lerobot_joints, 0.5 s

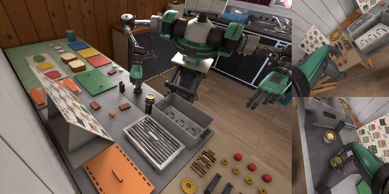R joints 93 72 -100 125 61 -45 33, 464 -184 46, 1 0 -100, 86 51 1, 41, tips 14 18 124, 24 73 125, 6 74 125, -10 43 56, -22 42 51. L joints 87 91 -61 110 93 -70 4, 476 398 235, 0 0 -100, -97 26 0, 64, tips 15 -7 125, 24 -86 126, 6 -86 125, -10 -40 66, -22 -39 59. Torso joints 228. Base. Camera 1133 233 638, -67 -36 -65, -52 85 7
{"right_j1.pos": 93.3, "right_j2.pos": 72.3, "right_j3.pos": -100.3, "right_j4.pos": 124.6, "right_j5.pos": 60.6, "right_j6.pos": -45.3, "right_j7.pos": 32.7, "right_grip.pos": 42, "right_thumb_x.pos": 13.7, "right_thumb_y.pos": 17.9, "right_thumb_z.pos": 124.3, "right_index_x.pos": 24.2, "right_index_y.pos": 73.1, "right_index_z.pos": 125.2, "right_middle_x.pos": 6.1, "right_middle_y.pos": 74.3, "right_middle_z.pos": 125.0, "right_ring_x.pos": -10.3, "right_ring_y.pos": 42.9, "right_ring_z.pos": 55.9, "right_little_x.pos": -22.0, "right_little_y.pos": 41.6, "right_little_z.pos": 50.7, "left_j1.pos": 87.1, "left_j2.pos": 91.2, "left_j3.pos": -61.5, "left_j4.pos": 109.5, "left_j5.pos": 93.3, "left_j6.pos": -69.5, "left_j7.pos": 4.2, "left_grip.pos": 67, "left_thumb_x.pos": 14.9, "left_thumb_y.pos": -6.8, "left_thumb_z.pos": 124.5, "left_index_x.pos": 24.2, "left_index_y.pos": -86.1, "left_index_z.pos": 125.7, "left_middle_x.pos": 5.9, "left_middle_y.pos": -86.4, "left_middle_z.pos": 125.4, "left_ring_x.pos": -9.6, "left_ring_y.pos": -39.9, "left_ring_z.pos": 65.6, "left_little_x.pos": -21.6, "left_little_y.pos": -39.4, "left_little_z.pos": 59.4, "t1.pos": 228.3, "forward.pos": 0.0, "left.pos": 0.0, "turn_left.pos": 0.0}

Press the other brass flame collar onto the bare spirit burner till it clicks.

{"right_j1.pos": 91.3, "right_j2.pos": 71.4, "right_j3.pos": -101.1, "right_j4.pos": 123.1, "right_j5.pos": 58.4, "right_j6.pos": -43.4, "right_j7.pos": 33.4, "right_grip.pos": 27, "right_thumb_x.pos": 19.0, "right_thumb_y.pos": 62.0, "right_thumb_z.pos": 107.3, "right_index_x.pos": 21.4, "right_index_y.pos": 50.7, "right_index_z.pos": 119.1, "right_middle_x.pos": 5.5, "right_middle_y.pos": 52.0, "right_middle_z.pos": 116.9, "right_ring_x.pos": -10.5, "right_ring_y.pos": 43.2, "right_ring_z.pos": 55.8, "right_little_x.pos": -21.4, "right_little_y.pos": 41.2, "right_little_z.pos": 51.1, "left_j1.pos": 87.1, "left_j2.pos": 90.6, "left_j3.pos": -61.4, "left_j4.pos": 109.1, "left_j5.pos": 93.0, "left_j6.pos": -69.8, "left_j7.pos": 4.3, "left_grip.pos": 68, "left_thumb_x.pos": 15.0, "left_thumb_y.pos": -6.5, "left_thumb_z.pos": 124.5, "left_index_x.pos": 24.2, "left_index_y.pos": -85.7, "left_index_z.pos": 125.6, "left_middle_x.pos": 5.9, "left_middle_y.pos": -86.2, "left_middle_z.pos": 125.4, "left_ring_x.pos": -9.6, "left_ring_y.pos": -39.8, "left_ring_z.pos": 65.1, "left_little_x.pos": -21.3, "left_little_y.pos": -39.4, "left_little_z.pos": 58.8, "t1.pos": 227.8, "forward.pos": -0.1, "left.pos": 0.1, "turn_left.pos": 0.0}
